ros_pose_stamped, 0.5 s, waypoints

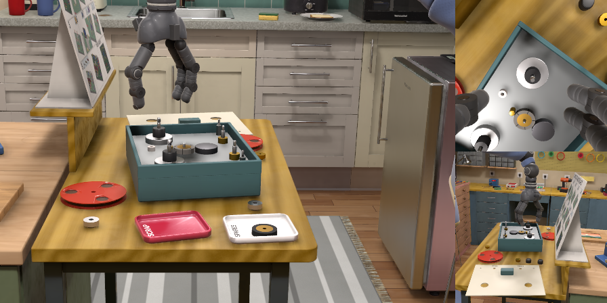R 780 -70 160, 0 0 -100, -59 -81 0, 90, tips 0 -61 177, 15 51 178, -15 51 178. Base. Camera 355 1443 512, 18 -94 -29, -98 -19 2
pose: {position: {x: 0.7795, y: -0.0697, z: 0.1600}, orientation: {x: 0.951, y: -0.309, z: -0.002, w: 0.000}}
gripper: {position: 0.0902}
thumb: {thumb_x: 0.0000, thumb_y: -0.0614, thumb_z: 0.1767}
index: {index_x: 0.0152, index_y: 0.0514, index_z: 0.1779}
middle: {middle_x: -0.0152, middle_y: 0.0512, middle_z: 0.1780}
base: {forward: 0.0000, left: 0.0000, turn_left: 0.000}

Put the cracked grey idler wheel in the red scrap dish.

pose: {position: {x: 0.7566, y: -0.0487, z: 0.1622}, orientation: {x: 0.717, y: -0.697, z: 0.001, w: 0.001}}
gripper: {position: 0.0562}
thumb: {thumb_x: 0.0000, thumb_y: -0.0417, thumb_z: 0.1673}
index: {index_x: 0.0152, index_y: 0.0355, index_z: 0.1621}
middle: {middle_x: -0.0152, middle_y: 0.0353, middle_z: 0.1617}
